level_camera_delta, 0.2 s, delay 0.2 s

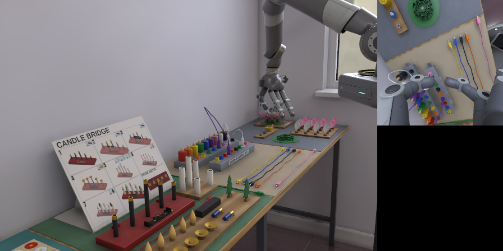R 363 364 1775, -6 99 10, 49 12 -86, 19, tips 0 -22 158, 30 125 157, 0 20 160, -30 125 157. Base. Camera 570, -1 23 97, 100 4 0

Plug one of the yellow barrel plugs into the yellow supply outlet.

R560597476486461488501t500500500m500501500r500501499 B500500500
